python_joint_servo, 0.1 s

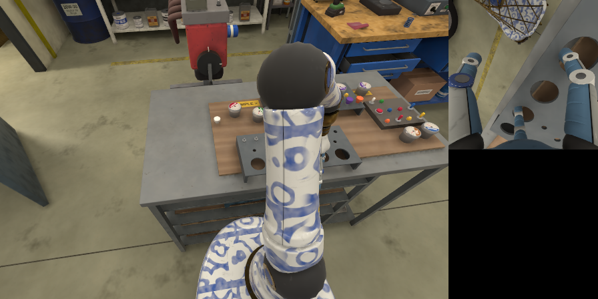R joints -12 30 -50 115 17 58 -47, 354 -191 932, -24 1 -97, 97 -1 -24, 139, tips 0 -82 147, 70 27 148, -70 27 149. Torso joints 526. Base. Camera 14 140 1542, 60 -9 -80, -14 -99 0
arm.servo_j([-0.202, 0.520, -0.865, 2.013, 0.303, 1.011, -0.817])
arm.gripper.move(0.139)
arm.move_thumb(0.000, -0.082, 0.147)
arm.move_index(0.070, 0.027, 0.148)
arm.move_middle(-0.070, 0.027, 0.149)
torso.move(0.526)
base.move(0.000, 0.000, 0.000)

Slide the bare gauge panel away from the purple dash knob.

arm.servo_j([-0.209, 0.510, -0.872, 2.008, 0.293, 1.025, -0.808])
arm.gripper.move(0.142)
arm.move_index(0.070, 0.034, 0.148)
arm.move_middle(-0.072, 0.033, 0.148)
